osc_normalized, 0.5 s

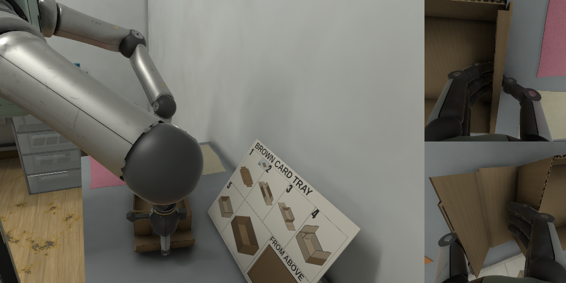R 374 -184 27, 5 22 -97, 19 95 23, 47, tips 0 -34 145, 23 31 147, 0 31 146, -23 31 147. L 433 72 18, 1 -1 -100, 20 98 -1, 6, tips 0 12 143, 23 -12 145, 0 -12 145, -23 -11 145. Base. Camera 202 -793 670, 39 80 -45, 91 -41 8

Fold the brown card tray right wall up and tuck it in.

[0.017, 0.076, 0.012, 0.029, -0.004, 0.000, 0.28, 0.000, 0.009, -0.006, 0.000, 0.000, 0.000, 0.000, 0.000, 0.000, 0.000, 0.000, 0.000, 0.001, 0.002, -0.001, 0.000, 0.000, 0.000, 1.00, 0.000, 0.000, 0.000, 0.000, 0.000, 0.000, 0.000, 0.000, 0.000, 0.000, 0.000, 0.000, 0.000, 0.000, 0.000]
